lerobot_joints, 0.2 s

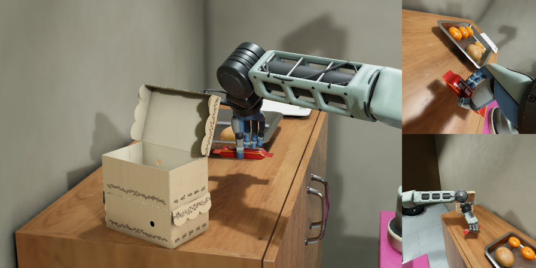R joints 84 -66 73 120 30 71 60, 665 89 63, 0 0 -100, 12 -99 0, 29, tips 13 18 104, 18 60 105, 4 59 105, -11 57 103, -24 56 92. Camera 405 1366 462, 25 -93 -27, -97 -26 -1
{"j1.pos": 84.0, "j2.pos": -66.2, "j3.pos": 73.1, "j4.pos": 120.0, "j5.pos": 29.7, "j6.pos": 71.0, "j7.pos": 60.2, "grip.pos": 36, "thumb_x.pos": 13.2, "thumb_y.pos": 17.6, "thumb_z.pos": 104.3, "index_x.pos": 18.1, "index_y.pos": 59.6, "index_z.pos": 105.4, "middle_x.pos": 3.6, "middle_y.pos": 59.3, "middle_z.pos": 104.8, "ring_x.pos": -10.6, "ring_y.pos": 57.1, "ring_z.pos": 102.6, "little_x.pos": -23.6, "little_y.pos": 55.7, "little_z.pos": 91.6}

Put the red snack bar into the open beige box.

{"j1.pos": 84.2, "j2.pos": -64.4, "j3.pos": 70.4, "j4.pos": 114.5, "j5.pos": 28.0, "j6.pos": 76.2, "j7.pos": 62.3, "grip.pos": 18, "thumb_x.pos": 13.9, "thumb_y.pos": 30.7, "thumb_z.pos": 101.6, "index_x.pos": 17.9, "index_y.pos": 51.8, "index_z.pos": 103.5, "middle_x.pos": 3.5, "middle_y.pos": 58.0, "middle_z.pos": 104.3, "ring_x.pos": -10.2, "ring_y.pos": 54.0, "ring_z.pos": 102.6, "little_x.pos": -23.1, "little_y.pos": 55.9, "little_z.pos": 91.6}
